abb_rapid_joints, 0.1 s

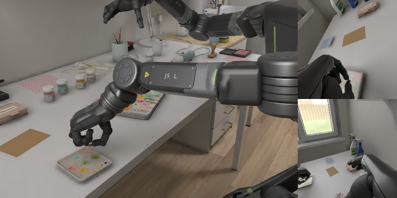R joints 64 64 -22 104 -88 58 -141, 566 -266 1021, 19 72 -67, 96 -1 27, 96, tips 15 -12 123, 21 106 124, 4 106 125, -13 107 122, -28 104 102. L joints 103 28 -101 75 65 -51 49, 697 124 784, 4 -1 -100, -98 18 -4, 0, tips 18 -35 106, 19 -56 108, 6 -43 68, -10 -41 61, -22 -40 55. Torso joints 154. Camera 666 756 1193, -16 -90 -41, -98 17 1
T_ROB_R: MoveAbsJ [63.8,63.8,-21.6,104.4,-88.1,57.8,-141.4], vmax, fine, tool0;
T_ROB_R: g_MoveTo 96.0;
T_ROB_R: Set_thumb [14.9,-11.9,123.1];
T_ROB_R: Set_index [21.1,105.6,124.2];
T_ROB_R: Set_middle [3.9,106.3,125.3];
T_ROB_R: Set_ring [-12.6,106.7,121.6];
T_ROB_R: Set_little [-28.1,104.3,102.2];
T_ROB_L: MoveAbsJ [103.2,28.5,-100.6,75.2,64.7,-50.8,48.7], vmax, fine, tool0;
T_ROB_L: g_MoveTo 0.2;
T_ROB_L: Set_thumb [17.6,-34.6,106.4];
T_ROB_L: Set_index [19.1,-56.4,108.2];
T_ROB_L: Set_middle [6.3,-43.3,68.4];
T_ROB_L: Set_ring [-10.4,-41.3,60.6];
T_ROB_L: Set_little [-21.8,-40.5,54.7];
Set_torso [154.4];

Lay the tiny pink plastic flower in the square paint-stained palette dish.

T_ROB_R: MoveAbsJ [63.7,63.8,-21.6,104.4,-88.1,57.8,-141.4], vmax, fine, tool0;
T_ROB_L: MoveAbsJ [101.5,27.6,-100.1,69.1,69.1,-50.2,42.1], vmax, fine, tool0;
T_ROB_L: g_MoveTo 0.0;
T_ROB_L: Set_thumb [18.0,-36.9,105.5];
T_ROB_L: Set_index [19.4,-54.2,107.2];
T_ROB_L: Set_middle [6.3,-43.3,68.3];
T_ROB_L: Set_ring [-10.6,-41.5,60.5];
T_ROB_L: Set_little [-21.5,-40.4,54.6];
